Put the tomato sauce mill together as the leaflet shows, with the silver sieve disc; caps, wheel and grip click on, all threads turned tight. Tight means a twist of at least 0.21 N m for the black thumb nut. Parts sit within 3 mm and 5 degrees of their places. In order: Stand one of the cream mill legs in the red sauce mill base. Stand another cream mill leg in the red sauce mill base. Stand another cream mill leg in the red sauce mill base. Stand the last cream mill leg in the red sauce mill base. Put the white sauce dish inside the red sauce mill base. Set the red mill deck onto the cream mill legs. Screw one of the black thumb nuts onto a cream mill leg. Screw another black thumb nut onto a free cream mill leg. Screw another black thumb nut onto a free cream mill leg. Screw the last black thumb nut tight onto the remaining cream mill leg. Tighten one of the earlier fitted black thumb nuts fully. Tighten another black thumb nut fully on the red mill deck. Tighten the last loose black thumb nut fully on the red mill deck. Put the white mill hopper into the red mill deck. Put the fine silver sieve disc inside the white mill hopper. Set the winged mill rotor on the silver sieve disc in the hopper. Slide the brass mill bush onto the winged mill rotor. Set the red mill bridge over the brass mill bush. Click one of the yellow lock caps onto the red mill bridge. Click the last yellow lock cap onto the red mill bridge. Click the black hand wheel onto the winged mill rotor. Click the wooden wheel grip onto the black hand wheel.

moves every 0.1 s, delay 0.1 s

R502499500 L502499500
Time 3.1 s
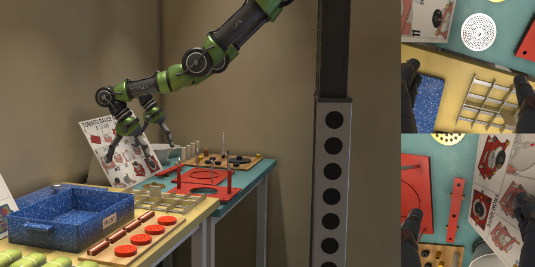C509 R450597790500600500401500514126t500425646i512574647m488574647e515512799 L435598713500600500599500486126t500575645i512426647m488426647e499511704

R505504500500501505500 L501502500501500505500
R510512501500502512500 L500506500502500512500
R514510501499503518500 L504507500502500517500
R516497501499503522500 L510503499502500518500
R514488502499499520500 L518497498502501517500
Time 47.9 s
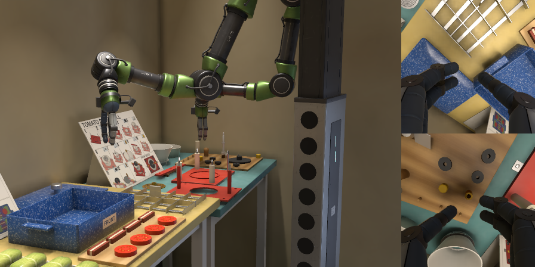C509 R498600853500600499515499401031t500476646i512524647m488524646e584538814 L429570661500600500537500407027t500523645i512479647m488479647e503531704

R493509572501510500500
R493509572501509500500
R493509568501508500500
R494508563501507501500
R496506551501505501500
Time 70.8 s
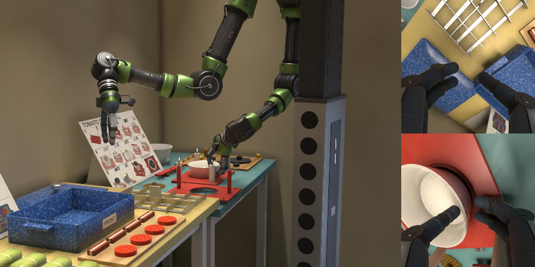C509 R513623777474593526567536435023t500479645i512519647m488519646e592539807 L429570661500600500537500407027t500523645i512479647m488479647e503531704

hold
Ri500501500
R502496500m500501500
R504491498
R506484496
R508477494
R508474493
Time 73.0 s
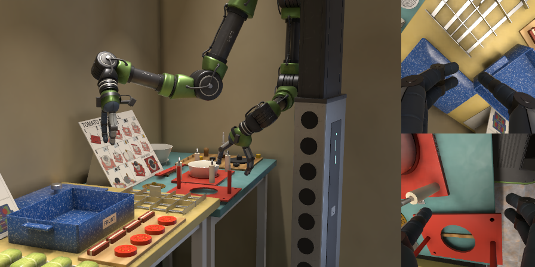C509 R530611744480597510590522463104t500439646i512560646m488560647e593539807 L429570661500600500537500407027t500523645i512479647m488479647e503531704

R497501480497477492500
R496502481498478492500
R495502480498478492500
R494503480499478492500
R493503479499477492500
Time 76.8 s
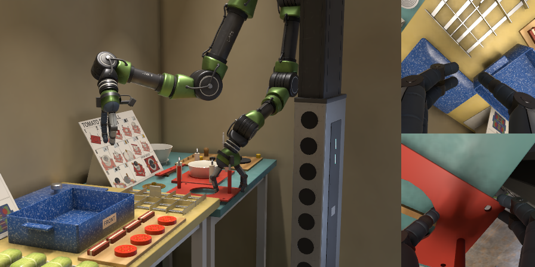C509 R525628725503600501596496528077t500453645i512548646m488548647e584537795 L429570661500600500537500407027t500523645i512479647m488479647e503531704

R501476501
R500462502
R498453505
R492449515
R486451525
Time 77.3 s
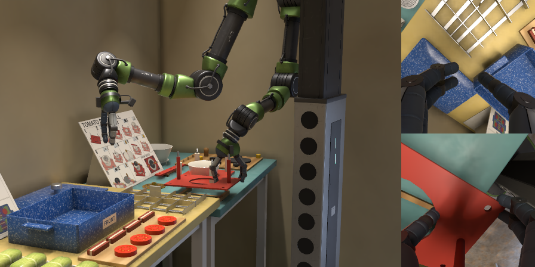C509 R524615727504600501596496528077t500453645i512548646m488548646e587538800 L429570661500600500537500407027t500523645i512479647m488479647e503531704

R482459533500502501500
R481469535500504501500
R483479531500511501500
R486486526500517501500
R489490520500523501500
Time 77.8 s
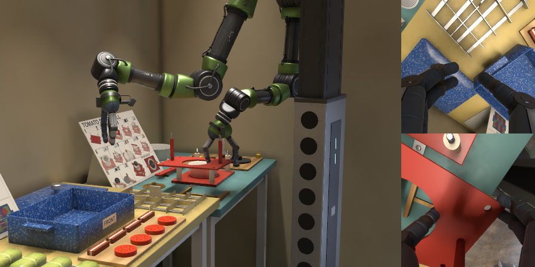C509 R517603739505600500598495519077t500453645i512548646m488548646e590538805 L429570661500600500537500407027t500523645i512479647m488479647e503531704

R490493517500525502500
R492494515501525502500
R492495514501525501500
R493495514501526501500
R493496513500526501500
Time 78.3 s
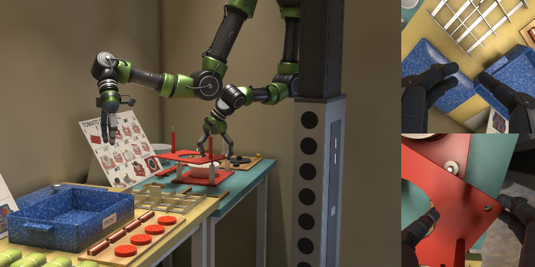C509 R513601745505600499599495484077t500453645i512548646m488548646e588538804 L429570661500600500537500407027t500523645i512479647m488479647e503531704

R494496513500526502500
R494496513500525501500
R494496513501525501500
R493496513501525501500
R493497512501526501500
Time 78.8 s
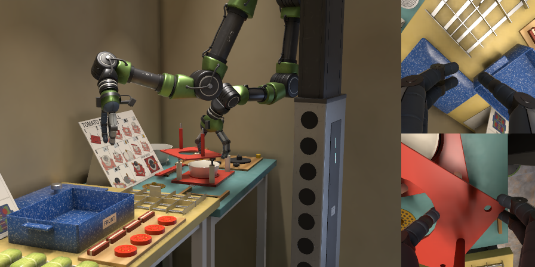C509 R510600750504600498588495454077t500453645i512548646m488548646e586538803 L429570661500600500537500407027t500523645i512479647m488479647e503531704

R494497512501526501500
R494497513501525501500
R494498513501525501500
R494499514501525501500
R493499514501525501500
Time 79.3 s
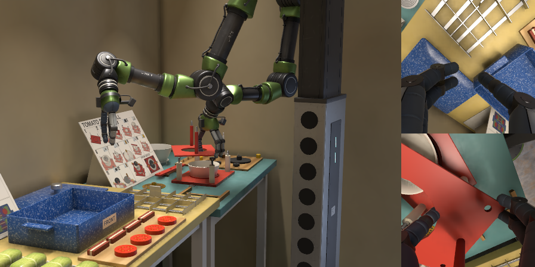C509 R507600755503600496567495426077t500453645i512548646m488548646e583537800 L429570661500600500537500407027t500523645i512479647m488479647e503531704

R492499515502526501500
R492501516502525501500
R492504516502524501500
R492507515501522501500
R495506511501515501500
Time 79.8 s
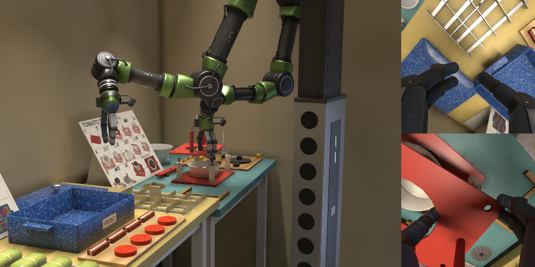C509 R503601761501600496534496406077t500453645i512548646m488548646e578536798 L429570661500600500537500407027t500523645i512479647m488479647e503531704

hold
hold
hold
hold
R509499502502500499500
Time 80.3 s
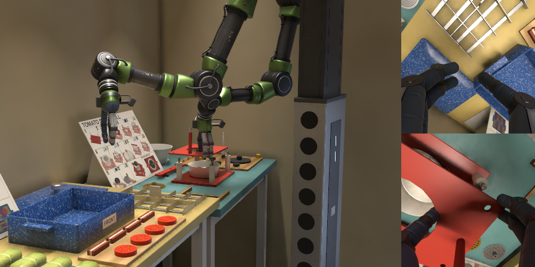C509 R502602763501600496528496404077t500453645i512548646m488548646e577536798 L429570661500600500537500407027t500523645i512479647m488479647e503531704

R516500504502499499500
R519504505502499499500
R516507505502499499500
R510508503
R506508502
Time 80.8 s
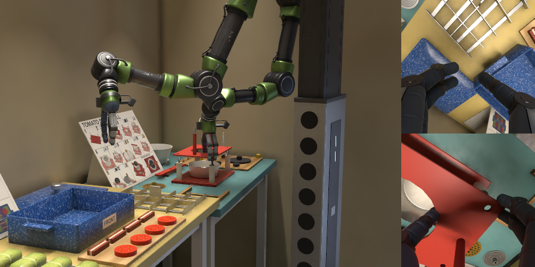C509 R507604764502600498528497404077t500453645i512548646m488548646e580537799 L429570661500600500537500407027t500523645i512479647m488479647e503531704

R503507501
R502506500
R501504500
hold
hold
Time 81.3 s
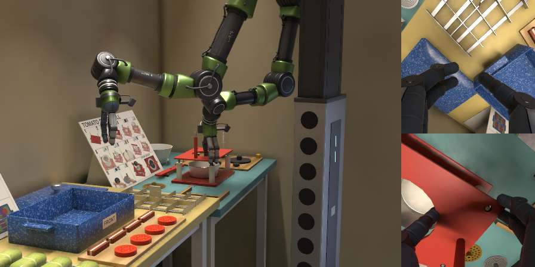C509 R508607764503600498529497404077t500453645i512548646m488548646e580537799 L429570661500600500537500407027t500523645i512479647m488479647e503531704

hold
R501503501
R501507501
R502510501
R502509500
hold
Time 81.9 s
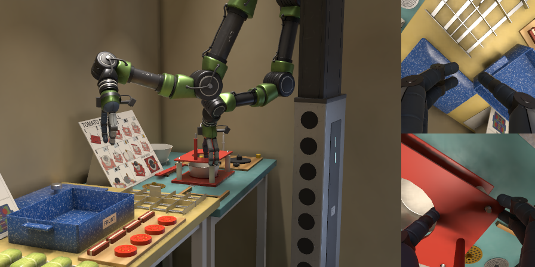C509 R508610764503600498528497404077t500453645i512548646m488548646e579537799 L429570661500600500537500407027t500523645i512479647m488479647e503531704

R501502500
hold
hold
hold
R502499500500499500500
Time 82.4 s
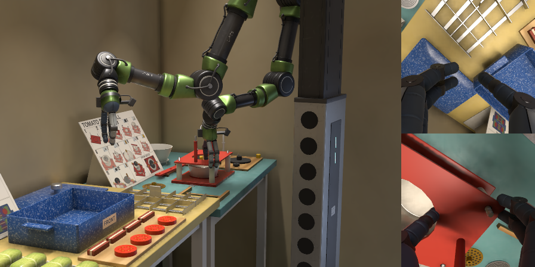C509 R508611764502600499529498404077t500453645i512548646m488548647e579537799 L429570661500600500537500407027t500523645i512479647m488479647e503531704

hold
hold
R503498501500499500500
R502498501
hold
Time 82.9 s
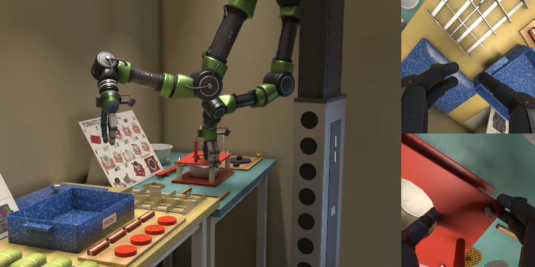C509 R508611764503600498530497405077t500453645i512547646m488548646e580537799 L429570661500600500537500407027t500523645i512479647m488479647e503531704

R501499501
R500499500501501501500
R500499499501502501500
hold
R500498499501502500500
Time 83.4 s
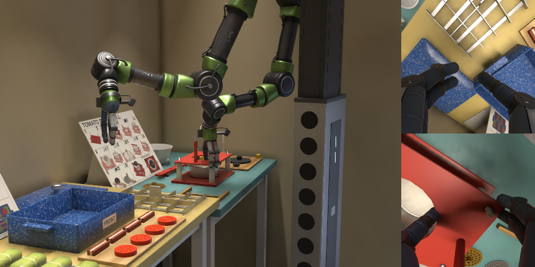C509 R508611764502600498529497404077t500453645i512547646m488548646e579537799 L429570661500600500537500407027t500523645i512479647m488479647e503531704

R501498500
R501498501
hold
R501498501501499500500
hold
hold
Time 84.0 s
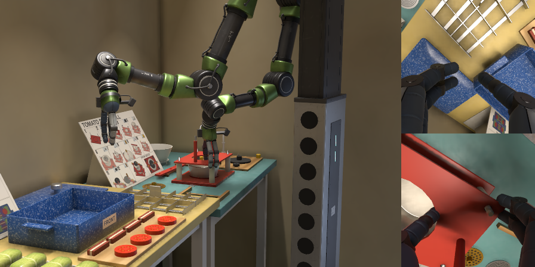C509 R507611764503600498528497404077t500453645i512547646m488548646e579537799 L429570661500600500537500407027t500523645i512479647m488479647e503531704

R502499500
R502499500501500501500
hold
hold
hold
R502499501500500500500t500519498i500484499m500483499
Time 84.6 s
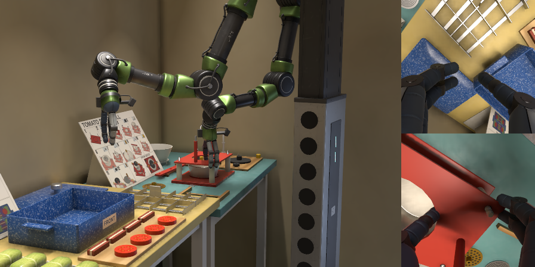C509 R508611764503600498529497404077t500453645i512547646m488548646e579537799 L429570661500600500537500407027t500523645i512479647m488479647e503531704

Rt500499500i500500501m500500501
Rt500499500i500501500m500501500
R501499500t500498500i500503500m500503500
Rt500497500i500503500m500503500
R501499500t500492500i500507500m500507500
Rt500491500i500509500m500508500
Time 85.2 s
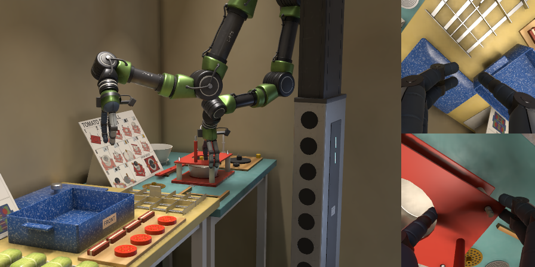C509 R508611764503600498529497404084t500450645i512551647m488551647e579537799 L429570661500600500537500407027t500523645i512479647m488479647e503531704

Rt500494501i500506500m500504500
Rt500498501i500501500
hold
Rt500501500
hold
R501493500
R501482500
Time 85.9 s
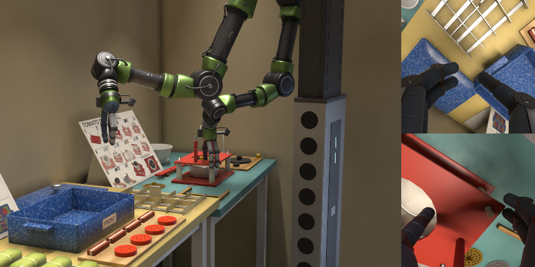C509 R508611764503600498529497404097t500443646i512557647m488557647e579537799 L429570661500600500537500407027t500523645i512479647m488479647e503531704

R501471500
R502462501
R507462505t500508500i500492500m500492500
R514469511500499500500t500512500i500489500m500489500
R525479521t500511500i500489500m500489500
